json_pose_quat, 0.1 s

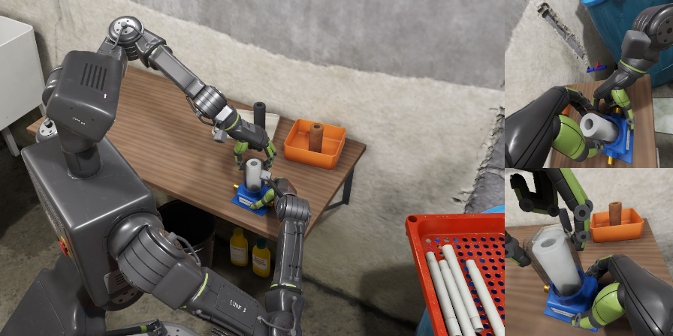R 460 9 28, -25 68 -69, 93 37 2, 63, tips 15 4 126, 24 82 126, 6 82 125, -10 43 56, -22 42 51. L 447 33 132, -1 1 -100, -86 51 1, 50, tips 16 -15 124, 24 -79 125, 6 -79 125, -10 -42 56, -22 -42 51. Base. Camera -158 -826 1063, 43 61 -67, 81 -58 -1
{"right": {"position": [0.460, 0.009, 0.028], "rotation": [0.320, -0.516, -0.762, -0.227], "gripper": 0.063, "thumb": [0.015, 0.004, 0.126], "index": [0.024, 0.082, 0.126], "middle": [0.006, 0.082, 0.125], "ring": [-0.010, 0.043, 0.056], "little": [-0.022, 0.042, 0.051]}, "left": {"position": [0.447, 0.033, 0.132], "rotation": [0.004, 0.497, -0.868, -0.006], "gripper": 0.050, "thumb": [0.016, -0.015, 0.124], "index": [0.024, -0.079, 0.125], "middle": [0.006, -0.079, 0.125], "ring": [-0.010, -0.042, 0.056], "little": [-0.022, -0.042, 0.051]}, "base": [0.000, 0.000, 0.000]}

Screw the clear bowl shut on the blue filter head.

{"right": {"position": [0.459, 0.010, 0.026], "rotation": [0.322, -0.516, -0.761, -0.224], "gripper": 0.048, "thumb": [0.018, 0.041, 0.122], "index": [0.022, 0.060, 0.122], "middle": [0.005, 0.064, 0.120], "ring": [-0.011, 0.042, 0.056], "little": [-0.022, 0.042, 0.050]}, "left": {"rotation": [0.005, 0.363, -0.932, -0.003], "gripper": 0.035, "thumb": [0.019, -0.059, 0.109], "index": [0.022, -0.057, 0.120], "middle": [0.006, -0.056, 0.118]}}
